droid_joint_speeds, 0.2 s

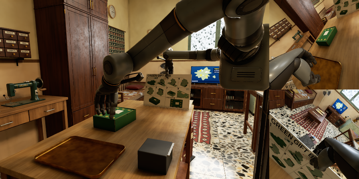R joints 35 85 -31 81 64 -93 91, 536 -619 275, -1 22 -98, 2 -98 -22, 0, tips 17 38 123, 24 52 123, 6 51 124, -13 50 120. L joints 47 108 -65 122 108 -24 -16, 515 362 208, 7 -4 -100, -82 56 -8, 35, tips 17 -21 123, 26 -72 124, 6 -73 125, -15 -73 121. Torso joints 693. Camera 150 899 400, 42 -89 -15, -91 -42 -1

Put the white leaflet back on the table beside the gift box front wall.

[0.07, 0.07, 0.09, 0.22, 0.06, -0.24, 0.12, 1.00, 0.000, 0.000, 0.000, 0.000, 0.000, 0.000, 0.000, 0.000, 0.000, 0.000, 0.000, 0.000, 0.00, 0.00, 0.00, 0.00, 0.00, 0.00, 0.00, 0.63, 0.000, 0.000, 0.000, 0.000, 0.000, 0.000, 0.000, 0.000, 0.000, 0.000, 0.000, 0.000, 0.000]
